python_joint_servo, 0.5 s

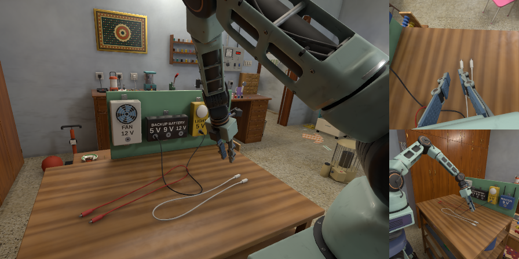R joints -34 51 -48 108 25 24 49, 549 -134 108, 18 -42 -89, -93 -37 -1, 26. Torso joints 441. Base. Camera -43 327 470, 84 -43 -33, -44 -90 6
arm.servo_j([-0.599, 0.887, -0.832, 1.891, 0.429, 0.412, 0.858])
arm.gripper.move(0.026)
torso.move(0.441)
base.move(0.000, 0.000, 0.000)

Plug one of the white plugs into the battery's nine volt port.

arm.servo_j([-0.786, 1.156, -0.961, 1.895, 0.489, 0.411, 1.166])
